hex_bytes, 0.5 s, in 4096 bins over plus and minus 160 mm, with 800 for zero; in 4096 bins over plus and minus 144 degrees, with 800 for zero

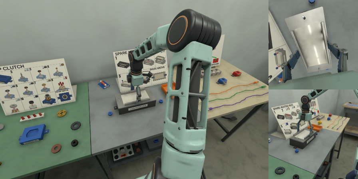R 6 569 570, -2 100 0, 30 0 -95, 111. Base. Camera 649, 0 67 74, 100 0 0

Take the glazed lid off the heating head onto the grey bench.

8017F9717800800800438800800800
